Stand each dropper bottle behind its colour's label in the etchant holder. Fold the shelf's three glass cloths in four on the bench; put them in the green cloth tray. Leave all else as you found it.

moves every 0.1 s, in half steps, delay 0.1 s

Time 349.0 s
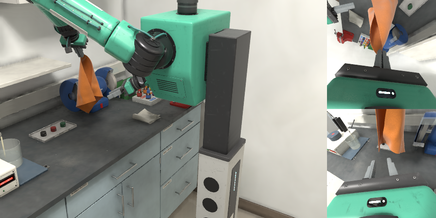C524 R434654640412547503504500600034e556645692 L403608650511579561402500517002e400521535

hold
hold
hold
hold
hold
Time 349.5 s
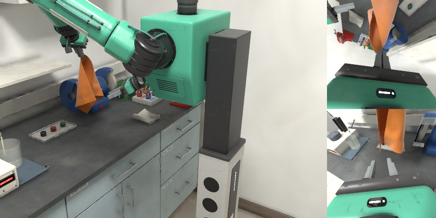C524 R434654640412547503504500600034e556645692 L403608650511579561402500517002e400521535

hold
hold
hold
hold
hold
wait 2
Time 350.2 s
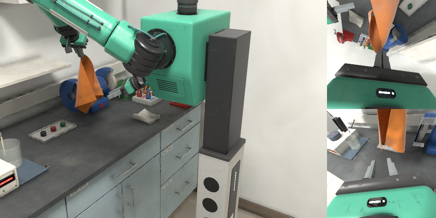C524 R434654640412547503504500600034e556645692 L403608650511579561402500517002e400521535

hold
hold
hold
hold
hold
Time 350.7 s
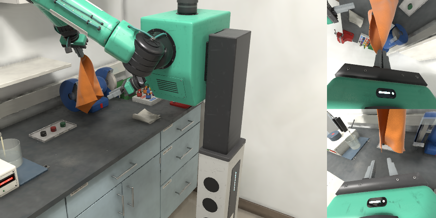C524 R434654640412547503504500600034e556645692 L403608650511579561402500517002e400521535

hold
hold
hold
hold
hold
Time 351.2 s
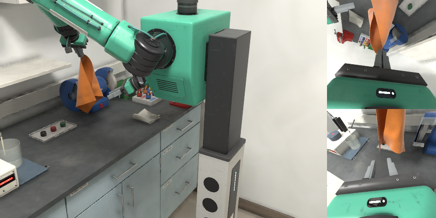C524 R434654640412547503504500600034e556645692 L403608650511579561402500517002e400521535

hold
hold
hold
hold
hold
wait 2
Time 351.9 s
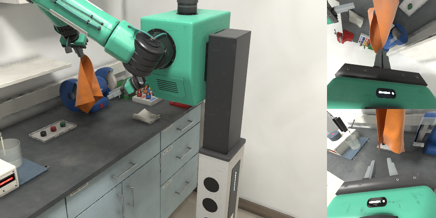C524 R434654640412547503504500600034e556645692 L403608650511579561402500517002e400521535

hold
hold
hold
hold
hold
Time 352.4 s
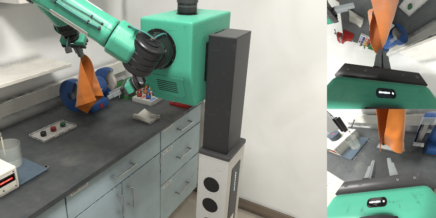C524 R434654640412547503504500600034e556645692 L403608650511579561402500517002e400521535

hold
hold
hold
hold
hold
R488500498500500500496
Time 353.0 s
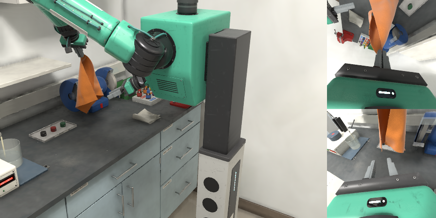C524 R434654640412547503504500600034e556645692 L403608650511579561402500517002e400521535

R476502499500500500492
R464502501
R458506502
R458508502e460502497
R460512503e464500497
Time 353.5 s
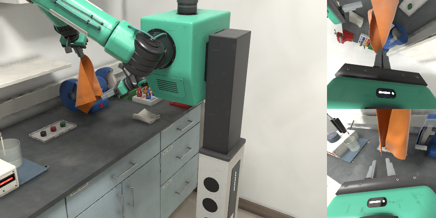C524 R425655640412547503504500600026e550647691 L403608650511579561402500517002e400521535

R464514501e467502494
R468516500
R474512500
R480508499
R490504497
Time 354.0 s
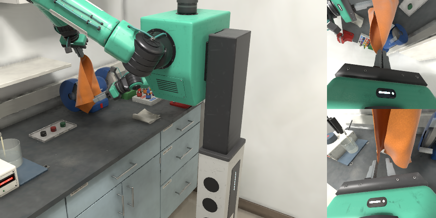C524 R416659641412547503504500600026e542648689 L403608650511579561402500517002e400521535

hold
R502498499
hold
hold
hold
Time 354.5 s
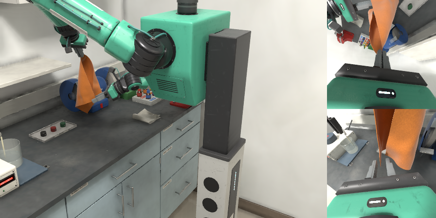C524 R415660641412547503504500600026e541648688 L403608650511579561402500517002e400521535

R502500499
hold
hold
hold
hold
R516490498
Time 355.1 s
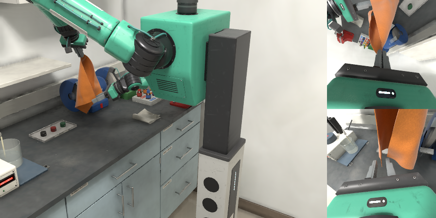C524 R415660641412547503504500600026e541648688 L403608650511579561402500517002e400521535

R532482498500500500504
R544476498
R552472496500500500503
R556470495
R554470496
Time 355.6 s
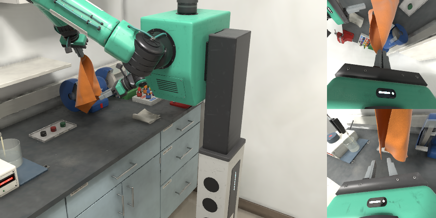C524 R426655641412547503504500600033e548647691 L403608650511579561402500517002e400521535

R542476498e526484516
R529484497e516488513
R516490496
hold
hold
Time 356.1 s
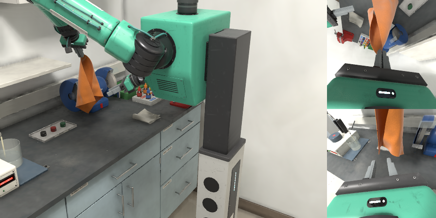C524 R434650640412547503504500600033e554644694 L403608650511579561402500517002e400521535

hold
hold
R503498501501498502500 L503498497498508501500
R505498502502496499500 L504498494498516501500
R509498505502496499500 L505498491498524501500
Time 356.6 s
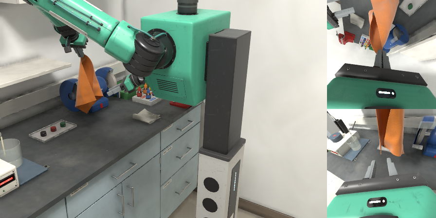C524 R434650641412547502503500600033e555644694 L403608650513579560402500522002e399522534

R510498504500494500500 L506500489497528503500
R512498504499494498500 L506498487497530503500
R511496506501494497500 L508496488496532501500
R511498506500494500500 L506498489496532501500
R511498506500494500500 L506500489497532503500
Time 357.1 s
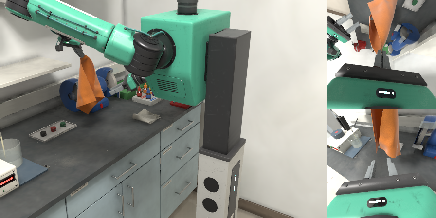C524 R437650642412548498497500600033e558639698 L404608648527581551412499548002e393533531

R511498506500494500500 L506498489497532503500
R511498506500494500500 L506498487497532503500e495520515
R510498504501492497500 L507498486496532501500
R510496504502492499500 L506498489496530501500
R511496506500494500500 L504498488497530503500
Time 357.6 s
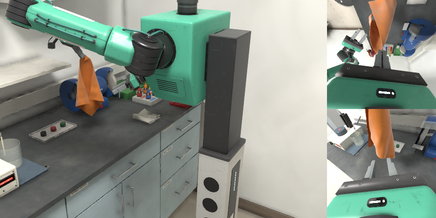C524 R439649645413549493491499600033e562634702 L406608645539584539431499572002e391540533

R513498506499494498500 L503500486495532504500
R512498504500494500500 L505498485495532504500
R510498504500494500500 L504498488497530503500
R510498504501494497500 L504498488497530503500e503506525
R511496506501494497500 L504498490497532503500
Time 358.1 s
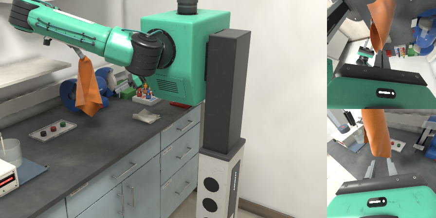C524 R442649647414549488486500599033e566628706 L406608642545586523455499589002e390544537

R511496506500494500500 L507498491500532504500
R510498504500494500500 L509500490502530506500
R510498504500492500500 L507498491502530506500
R510496504500492500500 L508498493500532504500
R511498506502494499500 L508498493500532506500e508498527
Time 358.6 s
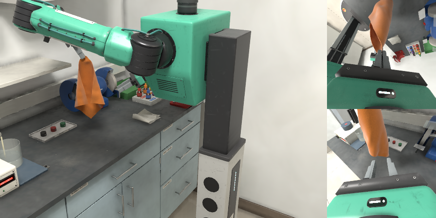C524 R445649649415550482479500598033e569622709 L407608640546588510484498599002e391545542

R511498506501494497500 L508498493502532506500
R512498504499494498500 L508498493502530506500
R510496504500494500500 L505500491500530506500
R510496504502494499500 L505498491500532504500
R510498504501494497500 L507498491501532504500
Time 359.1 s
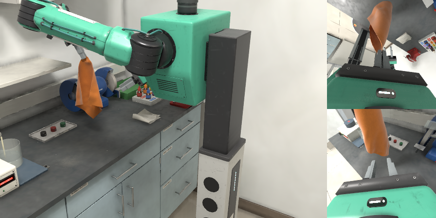C524 R448648652417551478474499596033e572615712 L409608639542591497514497599002e393545548

R509498505500494500500 L505498491502530506500e507496519
R508498503500494500500 L505498491502530506500
R508498503499492498500 L506498493502532506500
R507498506501492497500 L506498493500532506500
R506498504502494499500 L503498492500530506500
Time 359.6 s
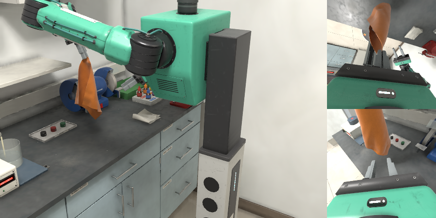C524 R450648654419552472468500595033e574609715 L410608638535593486544497590002e394545552

R505498502500494500500 L503498492502530506500
R503498503500494500500 L505498491501532504500e509496516
R503498503502494499500 L505498491501532504500
R503500503501494497500 L506498493500530506500
R501498504500494500500 L504498494500530506500
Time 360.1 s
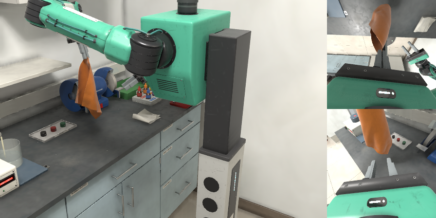C524 R451648656421553468462499593033e575604716 L411608637525594478568498573002e396544556

R501498502500494500500 L504498494501532504500
R500498500500492500500 L504498494501532502500
R499496498500492500500 L502498493498530501500e509498518
R500498500500494500500 L502498493496530501500
R500498500498494501500 L502498495496532501500
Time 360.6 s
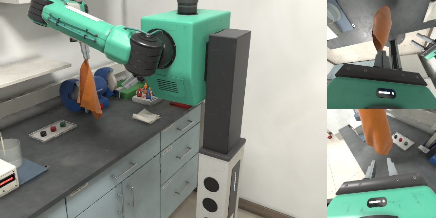C524 R451648657424553463456500590033e574599718 L412608636515595472587501550002e398543559

R500498500498494501500 L503498497498532501500
R500498500501494502500 L502498495498532501500
R500498500500494500500 L502498493497532499500
R499498498500494500500 L502498495496530500500e509500516
R497498499500494500500 L502500495496530501500
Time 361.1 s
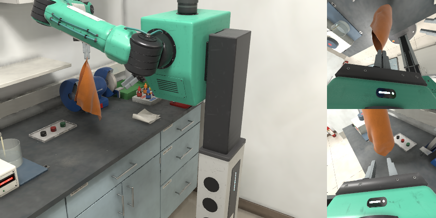C524 R450648658426552458451500587033e572596719 L412608635506594466598502521002e399543562

R497498499500494500500 L502498495498532501500
R497498499501494502500e486482508 L500498496498532501500
R497498499501492502500e485486506 L500498496496532501500
R498498501500492500500e489490504 L500498496496532500500
R499500498500494500500 L503498497497530499500
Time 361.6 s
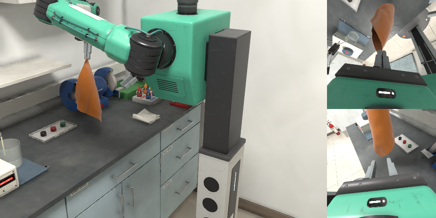C524 R449648659428551453445500584033e570592721 L412608635494593463599503490002e401542565

R497498499500494500500 L503498497498530501500e507492508
R496498500500494500500 L502498495498532501500
R496496500500494500500 L501498497498532501500
R495498498500494500500 L501498497497530499500
R496500500500494500500 L501498497496530500500
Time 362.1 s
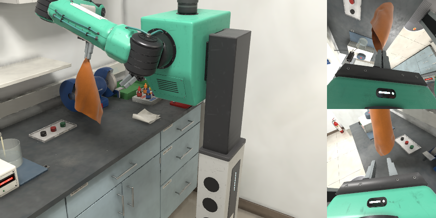C524 R448648660431551449441500581033e569591721 L413608635483592464592502461002e402541566

R496498500498494501500 L501500497496532501500
R497496499499494503500 L501498497498532501500
R497498499501494502500 L503498497498532501500
R496498500500494500500 L500498496498532501500e503492501
R496496500500494500500 L499498496499530503500
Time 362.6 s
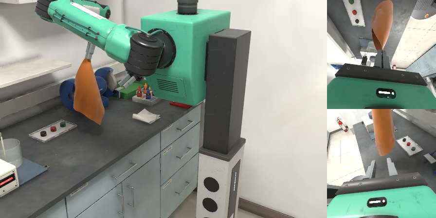C524 R447648661434550445436500577033e568594721 L413608636472591468576501435002e402540566

R496498500500494500500 L499498496500530504500
R496500500500494500500 L499500496500532504500
R496498501501494502500 L499498496500532504500
R496498501501494502500 L499498498500530506500
R496498500500494500500 L499498498500530506500
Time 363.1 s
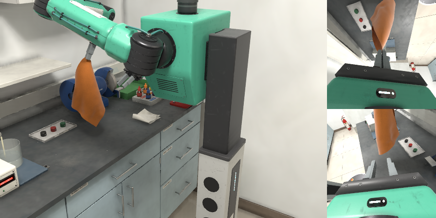C524 R446648662437550441432500573033e566596720 L412608636460589478553503415002e402538563

R497498499500492500500 L499498496500530504500e498492490
R496498501498494501500 L499498496500532504500
R496498501498494501500 L499498498500532504500
R496498500500494500500 L499498498500530504500
R496498500501494502500 L499498498500530506500
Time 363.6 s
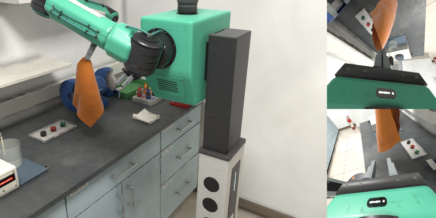C524 R445648663441549436427501568033e565598720 L412608636451587491525504403002e401536560

R496496500501494502500 L499500498500532506500
R496498501500494500500 L501500497500532504500
R496498501500494500500 L501498497500530504500e495494483
R496498501500494500500 L499498498500530504500
R498498501500494500500 L502498499500532504500
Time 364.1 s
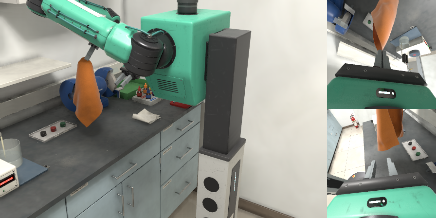C524 R443648664444548433423500564033e563599720 L411608636446584506495504400002e399534556

R496498500501494502500 L502498499500532504500
R496498500500494500500 L501498497501528504500
R497498499500496500500 L501498497501518504500
hold
L503498497
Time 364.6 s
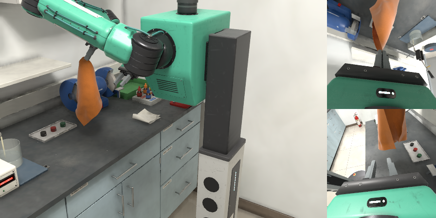C524 R442648664447548430420500560033e560601720 L412608637446582519472504404002e397534550

hold
hold
hold
R500498496 L498498494
R500498494 L498498494
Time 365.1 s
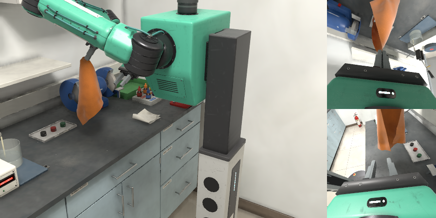C524 R442648664447548430420500560033e560601720 L412608637446582519472504404002e397534550

hold
hold
hold
R500498500500498500500 L501498497501514502500
R496498501500494500500e486500501 L501498497500526504500
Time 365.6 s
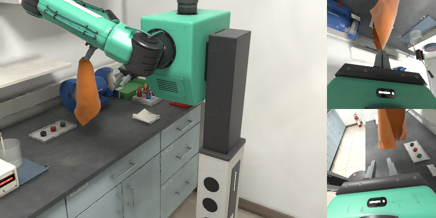C524 R442648664447548430420500560033e560601720 L412608637446582519471503404002e397534550

R496498500500494500500 L501498497500530504500
R496498500500494500500 L503498497500532504500e492498475
R496498501501494502500 L504498499500532504500
R498498501499494503500 L504498499500530504500
R498498501498494501500 L504498499501524504500
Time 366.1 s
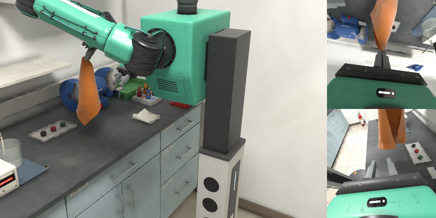C524 R441648665451547427417500555033e558601720 L412608637450580534444501417002e395533543

R497498499 L503498497501516502500
L501498497501508502500
hold
hold
hold
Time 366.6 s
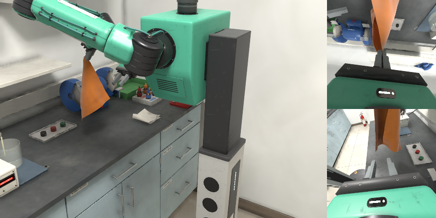C524 R440648665453547425415500553033e556602720 L412608637453579540436500423002e394534540

hold
hold
hold
hold
hold
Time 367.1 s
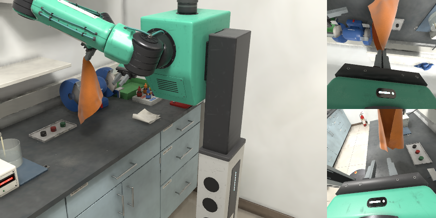C524 R440648665453547425415500553033e556602720 L412608637453579540436500423002e394534540

hold
hold
hold
hold
hold
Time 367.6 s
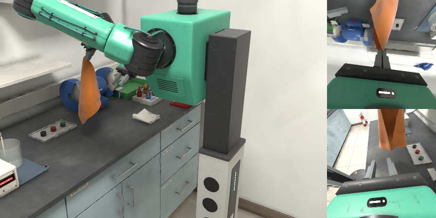C524 R440648665453547425415500553033e556602720 L412608637453579540436500423002e394534540

hold
hold
hold
hold
hold
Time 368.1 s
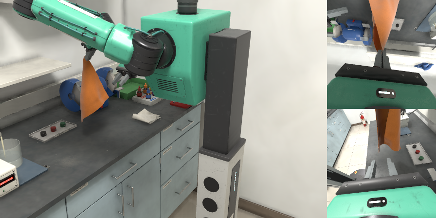C524 R440648665453547425415500553033e556602720 L412608637453579540436500423002e394534540

hold
hold
hold
hold
hold
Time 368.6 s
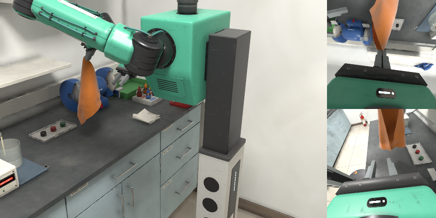C524 R440648665453547425415500553033e556602720 L412608637453579540436500423002e394534540

hold
hold
hold
hold
hold
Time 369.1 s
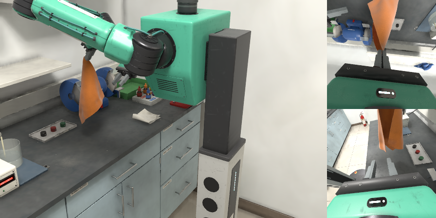C524 R440648665453547425415500553033e556602720 L412608637453579540436500423002e394534540

hold
hold
hold
hold
hold
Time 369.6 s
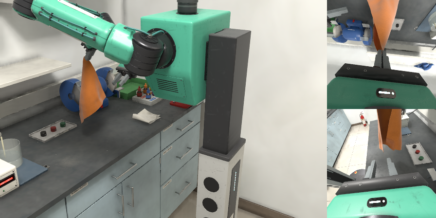C524 R440648665453547425415500553033e556602720 L412608637453579540436500423002e394534540

hold
hold
hold
hold
hold
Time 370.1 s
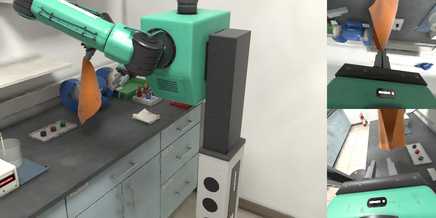C524 R440648665453547425415500553033e556602720 L412608637453579540436500423002e394534540

hold
hold
hold
hold
hold
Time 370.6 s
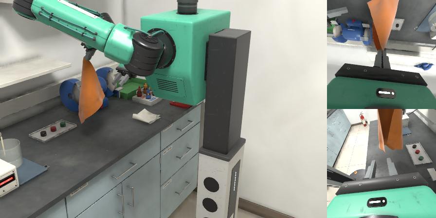C524 R440648665453547425415500553033e556602720 L412608637453579540436500423002e394534540

hold
hold
hold
hold
hold
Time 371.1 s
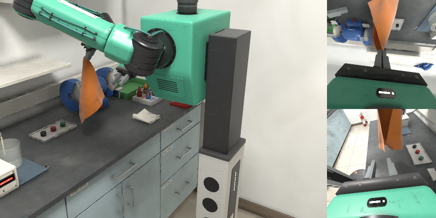C524 R440648665453547425415500553033e556602720 L412608637453579540436500423002e394534540

hold
hold
hold
hold
hold
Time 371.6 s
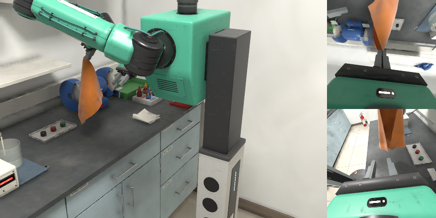C524 R440648665453547425415500553033e556602720 L412608637453579540436500423002e394534540

hold
hold
hold
hold
hold
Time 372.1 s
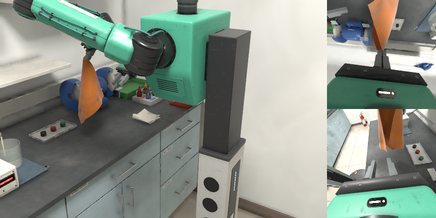C524 R440648665453547425415500553033e556602720 L412608637453579540436500423002e394534540

hold
hold
hold
hold
hold
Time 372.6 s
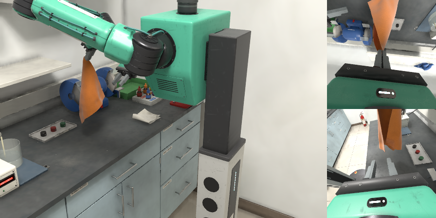C524 R440648665453547425415500553033e556602720 L412608637453579540436500423002e394534540

hold
hold
hold
hold
hold
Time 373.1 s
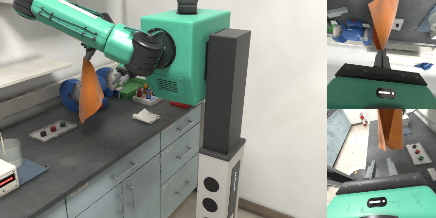C524 R440648665453547425415500553033e556602720 L412608637453579540436500423002e394534540

hold
hold
hold
hold
hold
hold
